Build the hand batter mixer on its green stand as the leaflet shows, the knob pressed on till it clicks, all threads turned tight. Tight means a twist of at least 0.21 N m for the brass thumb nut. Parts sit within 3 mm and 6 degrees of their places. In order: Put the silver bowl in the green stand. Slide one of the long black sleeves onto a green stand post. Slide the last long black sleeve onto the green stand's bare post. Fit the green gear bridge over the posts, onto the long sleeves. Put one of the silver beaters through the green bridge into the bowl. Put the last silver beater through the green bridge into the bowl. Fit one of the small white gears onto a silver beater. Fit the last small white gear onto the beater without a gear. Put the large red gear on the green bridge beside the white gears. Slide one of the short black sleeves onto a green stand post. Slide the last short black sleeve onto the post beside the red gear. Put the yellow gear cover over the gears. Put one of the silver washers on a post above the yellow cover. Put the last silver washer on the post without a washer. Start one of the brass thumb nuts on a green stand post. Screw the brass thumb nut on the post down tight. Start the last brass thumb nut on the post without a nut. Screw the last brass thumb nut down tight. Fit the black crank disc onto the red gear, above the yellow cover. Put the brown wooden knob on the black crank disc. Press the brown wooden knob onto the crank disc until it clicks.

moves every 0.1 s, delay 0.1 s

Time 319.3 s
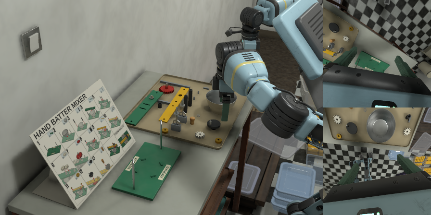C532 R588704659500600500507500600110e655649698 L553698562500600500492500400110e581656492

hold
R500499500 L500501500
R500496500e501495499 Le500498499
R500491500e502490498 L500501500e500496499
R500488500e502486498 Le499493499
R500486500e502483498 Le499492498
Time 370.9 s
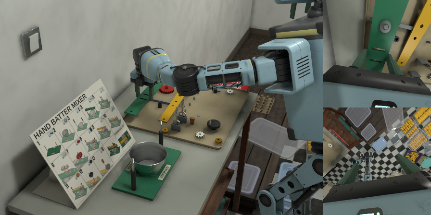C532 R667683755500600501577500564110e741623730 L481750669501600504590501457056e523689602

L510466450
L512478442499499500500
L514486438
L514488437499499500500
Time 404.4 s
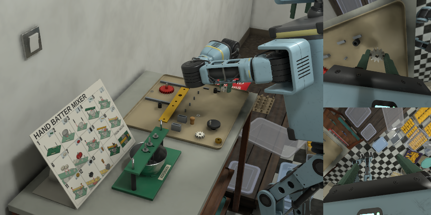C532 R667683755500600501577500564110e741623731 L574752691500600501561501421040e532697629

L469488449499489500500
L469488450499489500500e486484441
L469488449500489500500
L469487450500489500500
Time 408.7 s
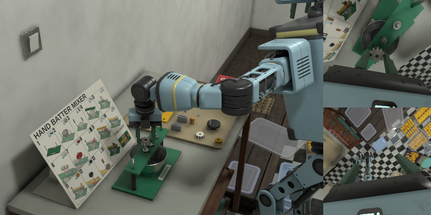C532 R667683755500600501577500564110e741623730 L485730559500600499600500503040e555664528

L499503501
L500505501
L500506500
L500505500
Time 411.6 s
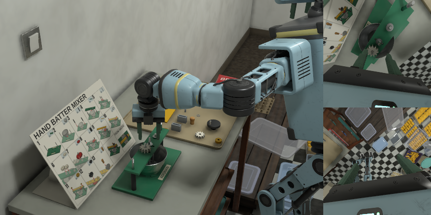C532 R667683755500600501577500564110e741622730 L490726563500600499600500497055e558663527

L543519535500515500500e510500494
L543521536500515499500e505500497
L543522537500515499500e499500501
L541522538500516500500e494501503
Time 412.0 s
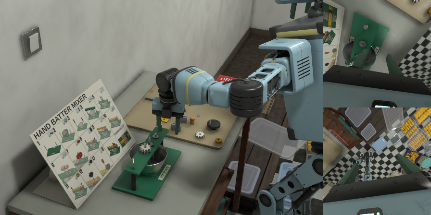C532 R667683755500600501577499564110e741623731 L508731577500600499597500476055e562662524

L538523539501516500500e487504508
L534524540501517499500e480507512
L531525541500518499500
L529525542500518500500
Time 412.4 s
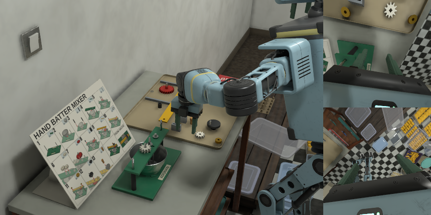C532 R667683755500600501577500564110e741623731 L525741594500600499588500453055e556664527

L527525541500518500500
L524525539500517500500
L518523531501513500500
L512520521501509500500
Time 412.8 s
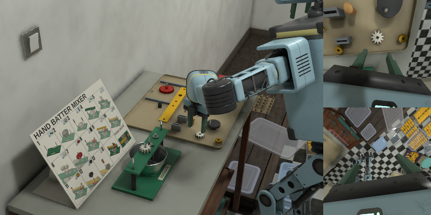C532 R667683755500600501577500564110e741623730 L537752611499600499573500432055e542671540

L506515510500505500500
L502510504
hold
L500501499
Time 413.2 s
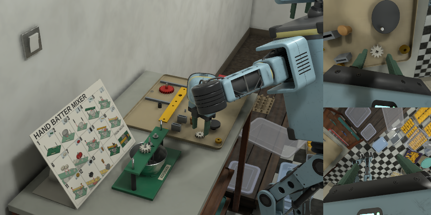C532 R667683755500600501577500564110e741623730 L540759617499600499567500425055e537675546

L500500499
hold
hold
L500508500
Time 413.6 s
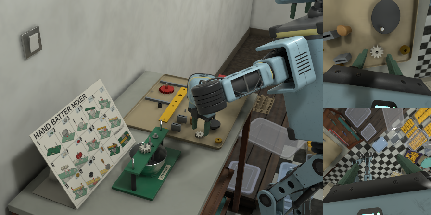C532 R667683755500600501577500564110e741623730 L540759617499600499567500425055e537675546

L499515499501500499500
L499514499
L500509500
L500505500
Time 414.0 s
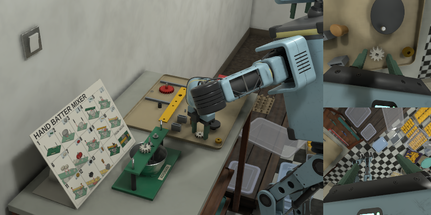C532 R667683755500600501577500564110e741623731 L540764617500600500567500425055e537676547

hold
L500500500
L500500500500500501477
hold
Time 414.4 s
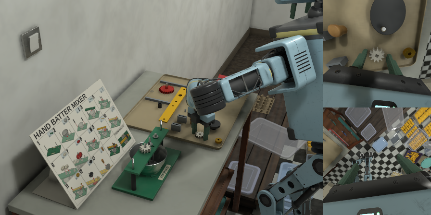C532 R667683755500600501577500564110e741623730 L540765617500600500567500426055e536676547

L500500500500500500500
hold
hold
hold
L500487500
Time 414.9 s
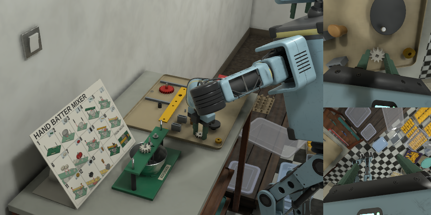C532 R667683755500600501577500564110e741623731 L540765617500600500567500426040e536676547

L499473499500497500500
L496464495500487500500
L492461489500477500500
L489468485500467500500
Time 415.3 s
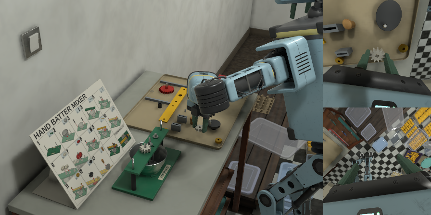C532 R667683755500600501577500564110e741623731 L539753615499600500576501435040e539673544

L487479482500461499500e517493483
L485485482500458499500
L485486482500458500500
L485486481500458500500
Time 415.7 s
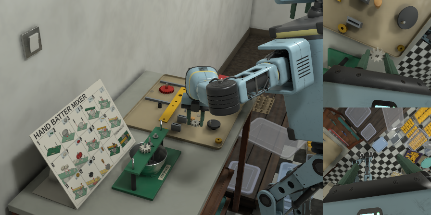C532 R667683755500600501577500564110e741623731 L533744608500600500599500487040e546669535

L485486481500458500500
L484486481500459500500e514497489
L483486482499459500500e512499490
L482486482499459500500e511498491
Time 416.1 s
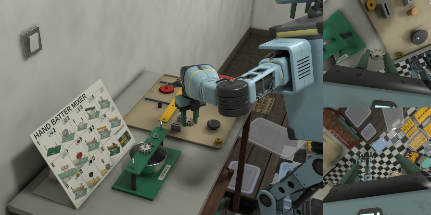C532 R667682755500600501577500564110e741623730 L526738600500600501588500548040e553666530

L481486482500459500500e510498493
L479485482500459500500e509498493
L478486481500459500500e506499496
L478487482500460500500e504498498
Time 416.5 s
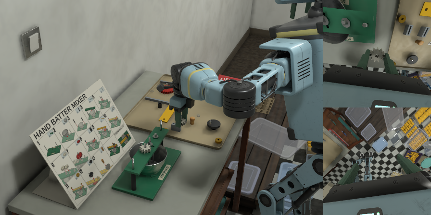C532 R667683755500600501577500564110e741623730 L517731592500600501544500590040e557665527

L476487482499460500500e502500498
L475486482499460500500
L474486483500461500500
L474487483500461500500
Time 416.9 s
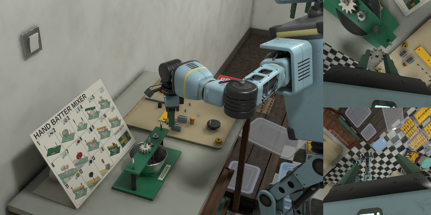C532 R667683755500600501577500564110e741622730 L507725584500600500485500599040e558665526

L473487483500461500500
L472487482499461500500e494503504
L472487482500461500500e491504506
L472486483500461500500e490503507
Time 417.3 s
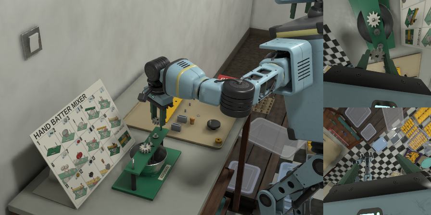C532 R667683755500600501577500564110e741623731 L495720577500600500433500574040e556665528

L473489483500463500500e489503508
L477502486499468500500
L482515489499475501500
L490521494499486501500
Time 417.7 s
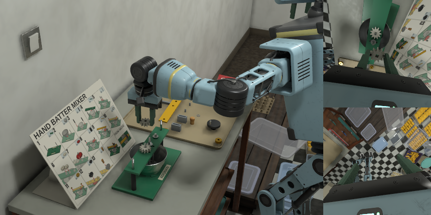C532 R667683755500600501577500564110e741623731 L484718570500600500405500531040e551666531

L497521497
L500515500
L500508500
L500504500
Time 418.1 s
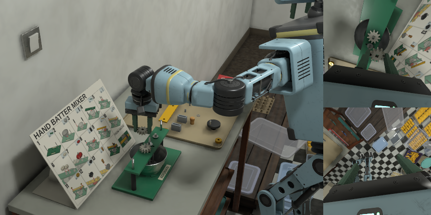C532 R667683755500600501577500564110e741623730 L482725569499600500403500524040e550666532

hold
hold
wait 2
L509502499
L517504498
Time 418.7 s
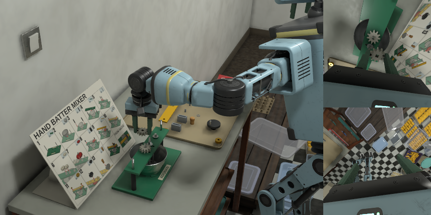C532 R667683755500600501577500564110e741623730 L482726569499600500403500524040e550666532

L516507497501499500500
L511508498
L505506499
L501502500
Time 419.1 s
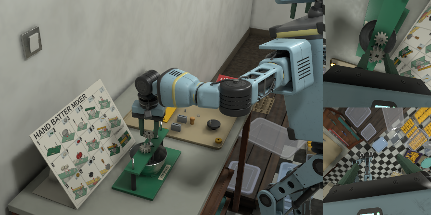C532 R667683755500600501577500564110e741623730 L489729568499600500403499523040e555665529

hold
hold
hold
L500501500
L499503500
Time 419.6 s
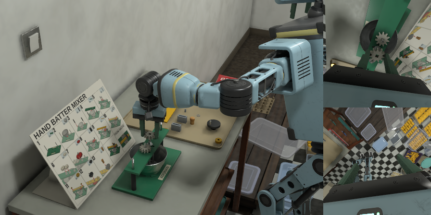C532 R667683755500600501577500564110e741623731 L489730568500600500403499523040e555665529

L500505500
L500505500
L500505500
L500505500
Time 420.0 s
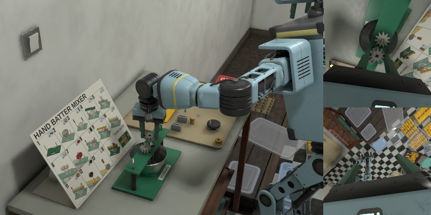C532 R667683755500600501577500564110e741623731 L489731568500600500403499523040e555665529

L500506500
L500506500
L500505500
L500505500
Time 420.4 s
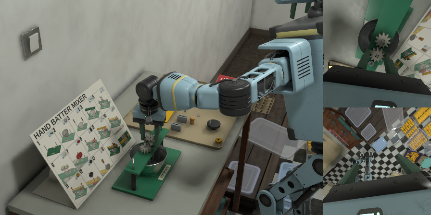C532 R667683755500600501577500564110e741623730 L489734568500600501403499523040e554665529

L500505500
L500505500
L500505500
L500505500
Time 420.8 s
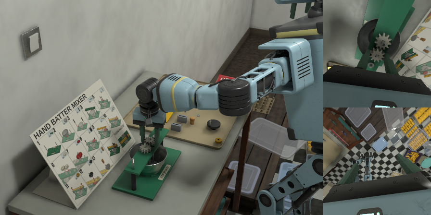C532 R667683755500600501577500564110e741623730 L489736568500600500403500523040e554665529

L500506500
hold
L500502500
hold
